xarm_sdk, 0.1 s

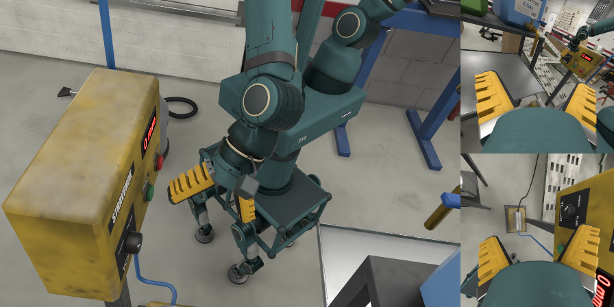R 326 -591 1083, 0 -49 -87, -53 -74 41, 87. L 495 30 1150, 18 -98 -7, -96 -19 19, 87. Camera 573 -825 1550, -49 52 -70, 64 76 12
right.set_servo_cartesian([326.5, -590.6, 1083.1, 154.5, -15.3, -28.5])
right.set_gripper_position(848)
left.set_servo_cartesian([495.2, 30.5, 1150.1, 110.7, -78.6, -9.8])
left.set_gripper_position(848)

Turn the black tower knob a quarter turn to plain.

right.set_servo_cartesian([323.4, -595.7, 1071.1, 147.2, -8.9, -26.9])
left.set_servo_cartesian([495.4, 30.5, 1150.0, 110.6, -78.6, -9.7])
